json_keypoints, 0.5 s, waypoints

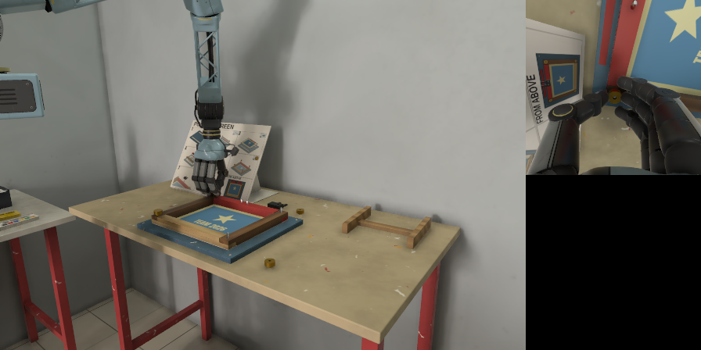R 648 235 67, -3 -1 -100, -87 -48 3, 19, tips 0 -20 175, 30 14 176, 0 23 178, -30 14 176. Camera 168 -948 433, 48 84 -25, 86 -50 -2
{"arm": {"points": [651.2, 236.7, 186.7, 664.6, 244.4, 66.1, 630.6, 225.6, 67.4], "thumb": [0.0, -19.6, 175.0], "index": [30.3, 14.5, 175.9], "middle": [0.0, 22.6, 178.3], "ring": [-30.3, 13.8, 176.1]}}

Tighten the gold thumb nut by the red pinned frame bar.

{"arm": {"points": [650.0, 229.2, 187.8, 657.1, 224.5, 67.5, 637.6, 238.1, 68.1], "thumb": [0.0, -9.8, 171.3], "index": [30.3, 14.7, 176.0], "middle": [0.0, 13.2, 175.4], "ring": [-30.3, 13.7, 176.1]}}
